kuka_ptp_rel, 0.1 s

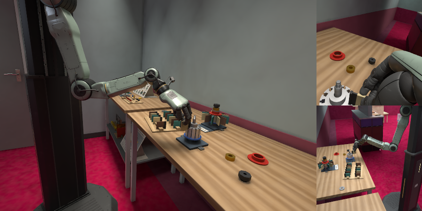R joints -43 8 102 -24 -69 65, 555 361 135, 17 38 -91, 96 -26 7, 0, tips 19 46 149, 31 65 150, 8 66 149, -14 52 67. Torso joints 768. Base. Camera 923 -235 372, -66 71 -24, 73 69 6

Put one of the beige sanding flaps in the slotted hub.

GRIP(0.0)
